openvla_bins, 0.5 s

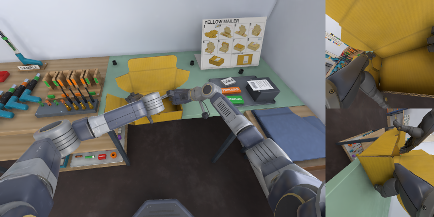R 77 -46 817, -9 -5 99, -98 17 -8, 3, tips 19 39 123, 23 57 125, 4 57 125, -13 56 121, -28 57 109. L -99 10 732, -7 55 83, 56 71 -43, 96, tips 15 36 106, 21 -130 107, 3 -131 108, -13 -131 104, -31 -125 83. Base. Camera 1398, 0 -62 -78

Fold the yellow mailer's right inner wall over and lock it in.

128 128 127 129 128 128 0 126 111 138 128 139 132 127 134 130 127 130 129 128 127 128 127 128 129 128 128 128 255 128 128 128 128 128 128 129 128 128 128 128 128 128 128 128 128 128 128
